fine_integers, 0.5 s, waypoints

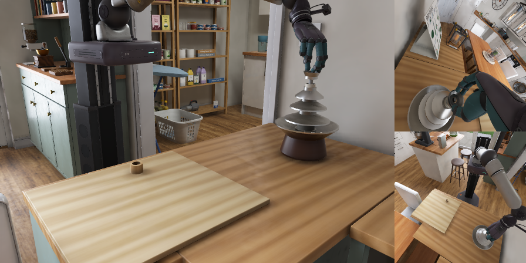R 756 181 282, 1 0 -100, 78 -63 1, 30, tips 15 24 124, 24 68 125, 6 69 125, -10 40 66, -21 39 59. Camera 1086 -808 393, -59 75 -31, 79 62 0
75611,18055,28166,28318,13583,172,2958,1493,2401,12434,2385,6819,12503,597,6899,12458,-979,4004,6589,-2144,3925,5947

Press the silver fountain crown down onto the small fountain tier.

75565,18050,24760,28355,13606,51,2997,1466,2455,12394,2380,7025,12578,692,6891,12550,-982,4006,6598,-2122,3926,5955
